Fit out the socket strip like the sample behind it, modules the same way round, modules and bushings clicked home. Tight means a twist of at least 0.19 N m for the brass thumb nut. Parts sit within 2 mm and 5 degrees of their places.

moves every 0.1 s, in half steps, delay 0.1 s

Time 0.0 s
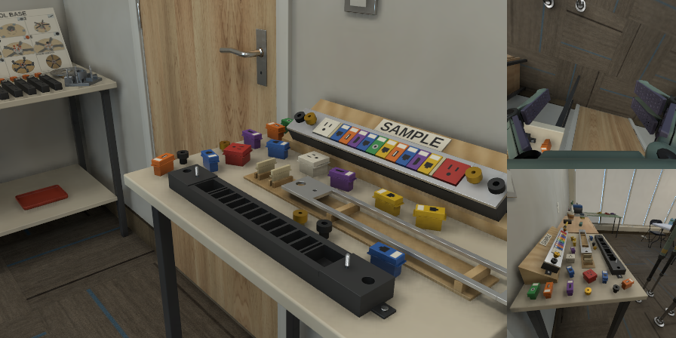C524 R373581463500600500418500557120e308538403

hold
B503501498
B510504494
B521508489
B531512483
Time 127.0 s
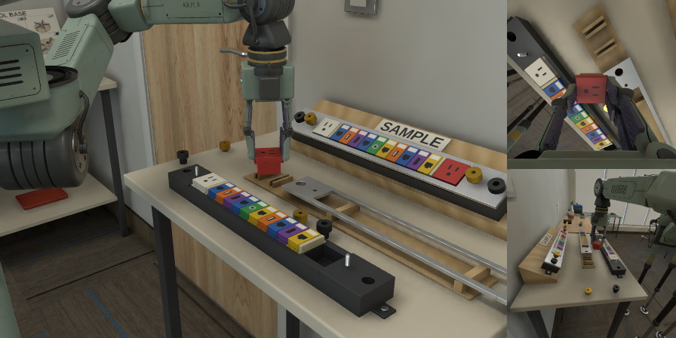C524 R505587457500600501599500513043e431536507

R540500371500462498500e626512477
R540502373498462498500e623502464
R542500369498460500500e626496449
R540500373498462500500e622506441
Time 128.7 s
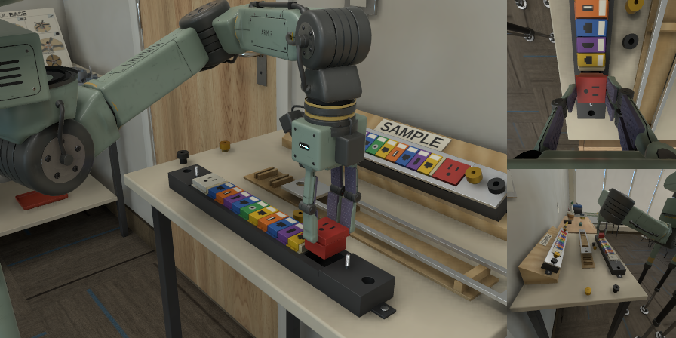C524 R522593407500600500580500560043e480542487

R500516500
R500518500
R500518500
R500512500
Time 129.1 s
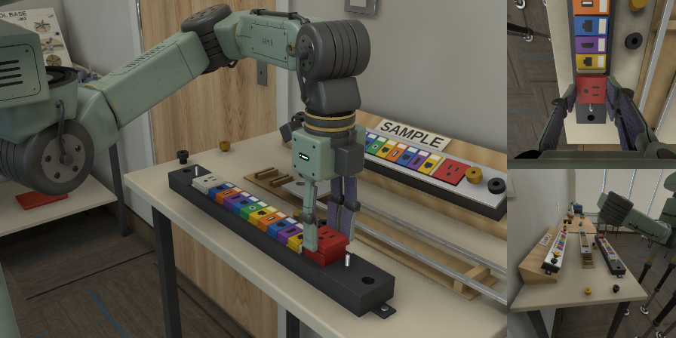C524 R522597407500600500580500560043e480544487

hold
hold
R500514500
R500524500
R500530500
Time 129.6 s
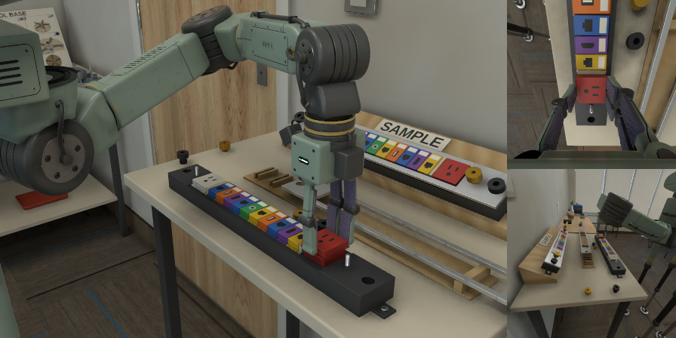C524 R521598407500600500580500560043e481545488

R500530500
R502534500
R502538500
hold
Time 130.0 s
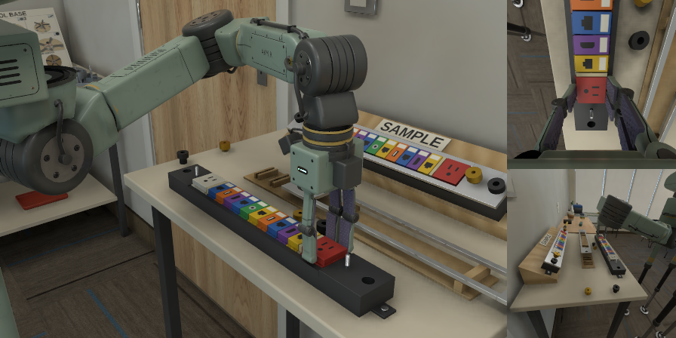C524 R521601407501600500580500560044e481546488

hold
R500520500e498500500
R500510500
R500502500
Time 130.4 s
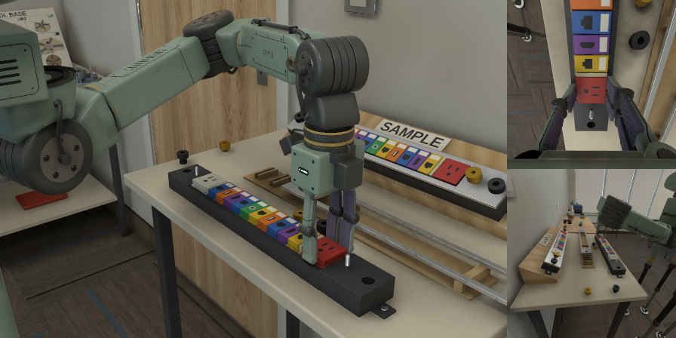C524 R521601407500600500580500560043e481545488

R500496500
hold
hold
R500498500
R500502500500500500510
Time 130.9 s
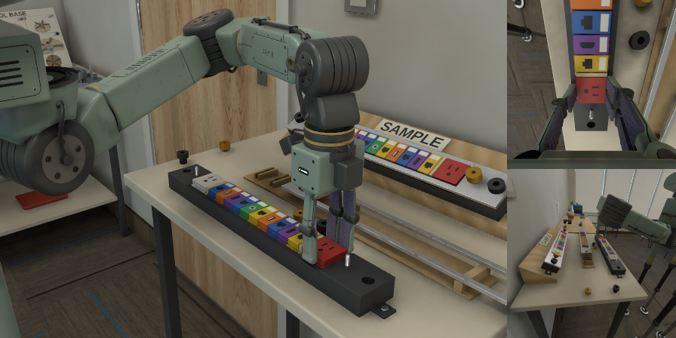C524 R521601407500600500580500560043e481546488

hold
hold
hold
R500498500
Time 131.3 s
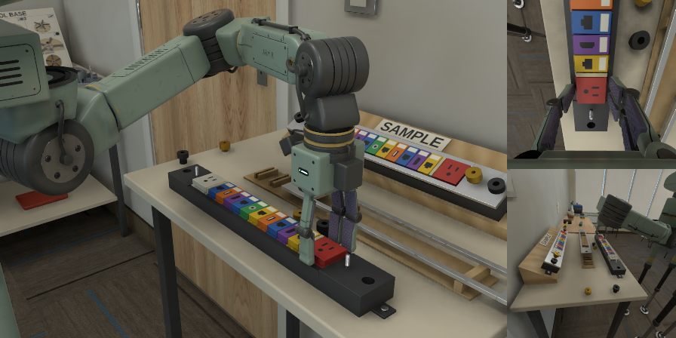C524 R521601407500600500580500560054e481546488

R502488502
R507478505500500500525
R525470513
R548470525
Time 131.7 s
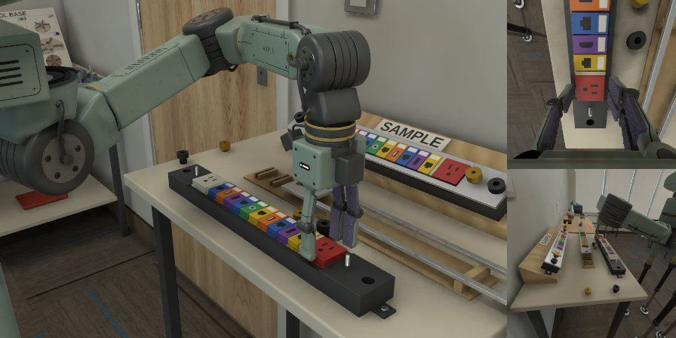C524 R522598408500600500580500560055e481545488

R580480538e507498492
R598494549e514504489
R603500552e519510486
R592504546e521512483
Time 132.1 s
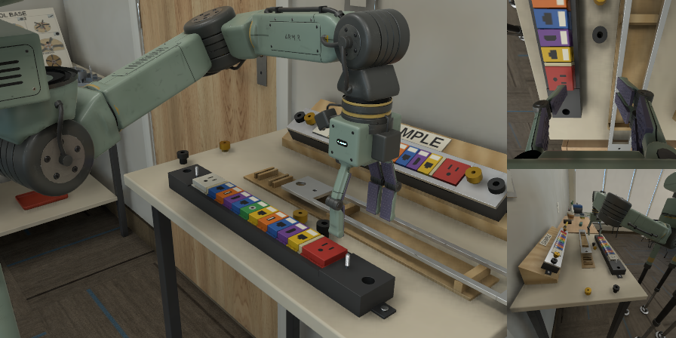C524 R537594415500600500580500560079e482545486

R569508536e516508486
R543512521e509510494
R521510510
hold
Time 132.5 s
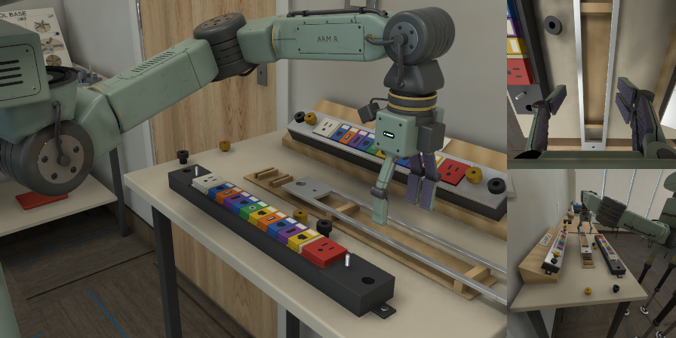C524 R552595423500600500580500560079e486547484

hold
hold
R500508500
R500518500
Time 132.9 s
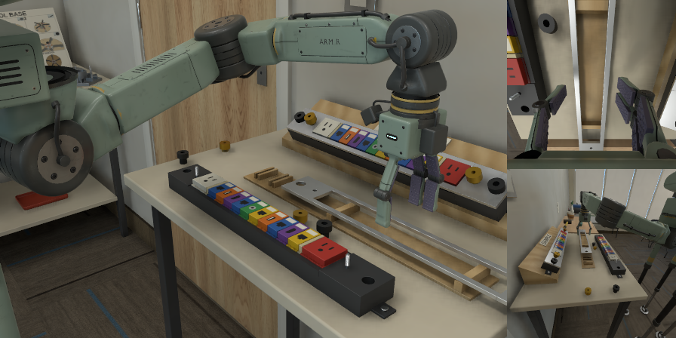C524 R552596423500600500580500560079e486548484

R500528500
R500530500
R500528500
R500524500
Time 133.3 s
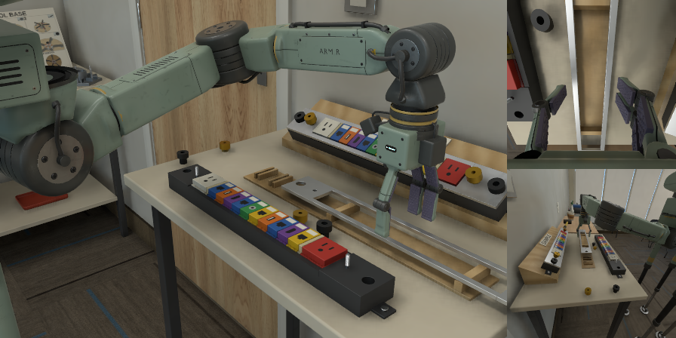C524 R552601423500600500580500560079e486550484

R500516500
R500510500500500500476
hold
hold
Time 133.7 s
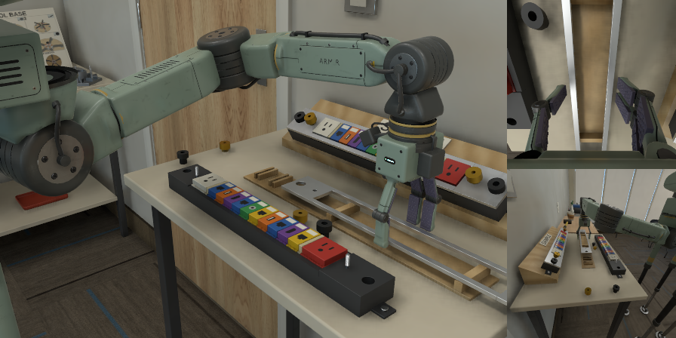C524 R552605423500600500580500560074e487552485

hold
hold
hold
hold
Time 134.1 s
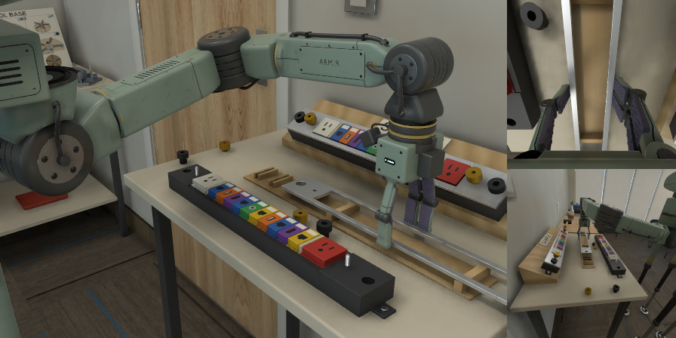C524 R552605423500600500580500560065e487552485

hold
R500498500
R498490500
R494478501e494484501
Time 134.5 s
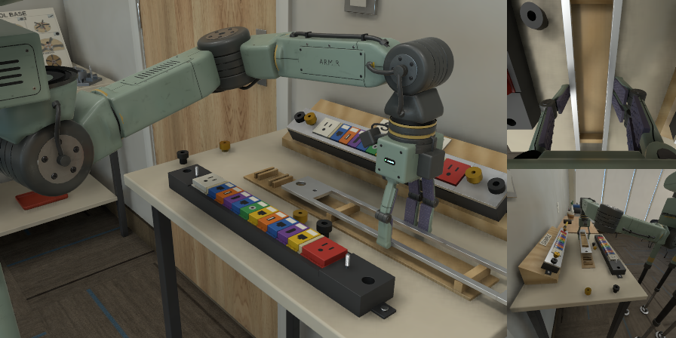C524 R552605423500600500580500560065e487552485

R478458505e483470508
R459442511
R432444518
R409458525
